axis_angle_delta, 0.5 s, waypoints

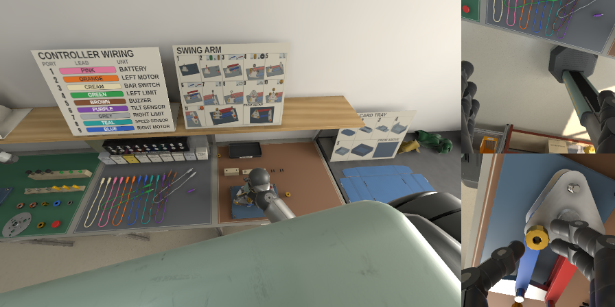R 332 -168 889, 0 0 -100, 96 28 0, 27, tips 0 -23 144, 23 21 146, 0 21 146, -23 100 131. L 361 429 1403, 0 0 -100, 0 -100 0, 126, tips 0 76 145, 23 -74 147, 0 -74 147, -23 -74 147. Base. Head -13 56. Camera 121 -14 1639, 54 -13 -83, -22 -97 0

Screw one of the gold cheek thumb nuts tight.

right position: 0.6 0.7 0.0; rotation: 0.00 -0.01 1.00 65.2; gripper: 2.8; thumb: 0.0 0.0 0.0; index: 0.0 0.0 0.0; middle: 0.0 0.1 0.0; ring: 0.0 0.1 -0.1
left position: 0.0 0.0 0.0; rotation: 0.65 -0.76 0.04 0.1
base: 0.0 0.0 0.0
head: 0.1 0.0
